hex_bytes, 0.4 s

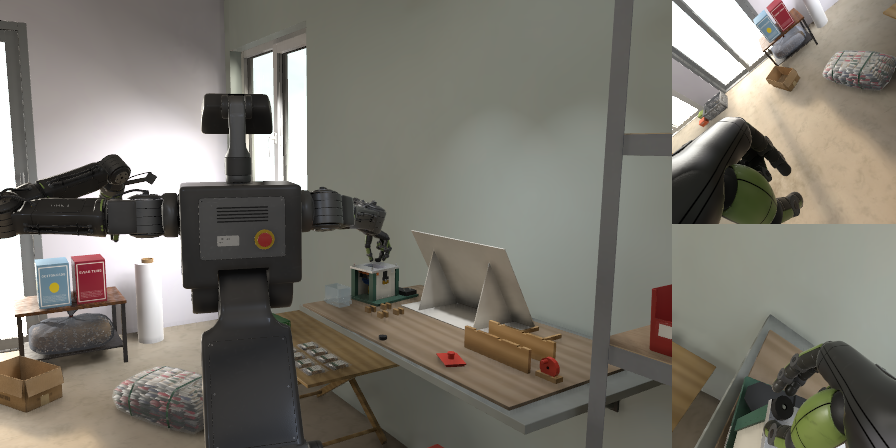R 153 424 2113, 0 100 2, 88 -1 47, 31, tips 14 26 124, 24 68 125, 7 74 126, -10 42 58, -22 41 52. L -636 262 1612, -1 100 0, 57 1 -82, 9, tips 15 -29 124, 15 -64 125, 7 -44 74, -10 -40 66, -22 -39 60. Base. Camera 571, 0 14 99, 100 0 0

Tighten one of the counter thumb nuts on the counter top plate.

7DA7E880F8477CF6E4AA18008118008007E28018007B880180080A82B8067F682B800800800800800800E75800800800800800800800800800800800800800800800800800800
